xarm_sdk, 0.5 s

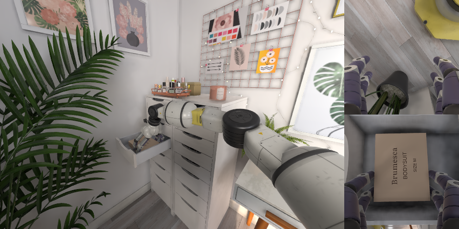R 1020 -19 783, 34 20 -92, 52 -85 0, 172, tips 29 -99 235, 29 98 235, -29 97 236, -29 -99 235. L 345 314 336, 26 -2 -97, -95 16 -26, 202, tips 29 117 235, 29 -116 235, -29 -116 235, -29 116 235. Camera 183 -21 1264, 94 -22 -26, -23 -97 0
right.set_servo_cartesian([1019.8, -19.4, 783.3, 179.9, -23.1, 31.5])
right.set_gripper_position(724)
right.move_thumb(29.4, -99.1, 235.2)
right.move_index(29.5, 98.3, 235.3)
right.move_middle(-29.5, 96.8, 235.5)
right.move_ring(-29.5, -98.6, 235.3)
left.set_servo_cartesian([345.4, 313.8, 336.3, -165.0, 1.4, -99.3])
left.set_gripper_position(850)
left.move_thumb(29.5, 116.5, 234.7)
left.move_index(29.5, -116.4, 234.7)
left.move_middle(-29.5, -116.4, 234.7)
left.move_ring(-29.5, 116.4, 234.7)

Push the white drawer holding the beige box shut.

right.set_servo_cartesian([1019.8, -19.2, 781.9, 179.8, -23.1, 31.5])
right.set_gripper_position(806)
right.move_thumb(29.4, -108.3, 235.1)
right.move_index(29.5, 108.6, 235.2)
right.move_middle(-29.5, 108.9, 234.6)
right.move_ring(-29.5, -112.2, 234.4)
left.set_servo_cartesian([345.4, 313.7, 336.3, -165.0, 1.4, -99.3])
